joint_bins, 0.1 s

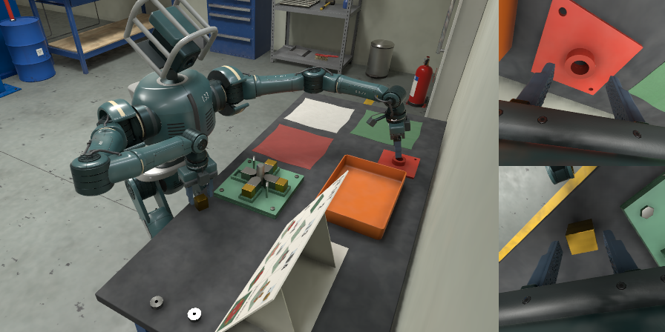R joints 104 35 -99 135 -83 81 -74, 283 -94 47, 0 0 -100, 13 99 0, 56. L joints 97 59 -97 49 -94 79 26, 561 588 68, 20 16 -97, -58 81 1, 70. Torso joints 312. Base. Camera 1071 -571 819, -61 53 -58, 66 75 -1

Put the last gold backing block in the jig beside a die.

126 128 126 128 125 127 128 129 128 128 128 128 128 128 128 161 128 128 128 128
